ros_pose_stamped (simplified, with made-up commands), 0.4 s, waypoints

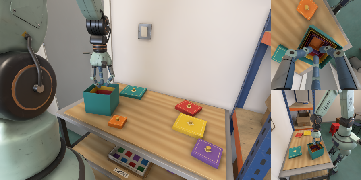R 370 48 154, 0 0 -100, -16 99 0, 23, tips 0 -19 146, 17 10 147, -17 10 146. Base. Camera -174 -293 417, 86 28 -43, 32 -95 3
pose: {position: {x: 0.3698, y: 0.0476, z: 0.1540}, orientation: {x: -0.080, y: 0.997, z: -0.001, w: 0.001}}
gripper: {position: 0.0230}
thumb: {thumb_x: 0.0000, thumb_y: -0.0194, thumb_z: 0.1464}
index: {index_x: 0.0166, index_y: 0.0099, index_z: 0.1466}
middle: {middle_x: -0.0171, middle_y: 0.0099, middle_z: 0.1464}
base: {forward: 0.0000, left: 0.0000, turn_left: 0.000}

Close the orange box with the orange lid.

pose: {position: {x: 0.3019, y: -0.0463, z: 0.1506}, orientation: {x: -0.129, y: 0.992, z: -0.001, w: -0.001}}
gripper: {position: 0.0232}
thumb: {thumb_x: 0.0000, thumb_y: -0.0192, thumb_z: 0.1466}
index: {index_x: 0.0164, index_y: 0.0102, index_z: 0.1467}
middle: {middle_x: -0.0174, middle_y: 0.0099, middle_z: 0.1469}
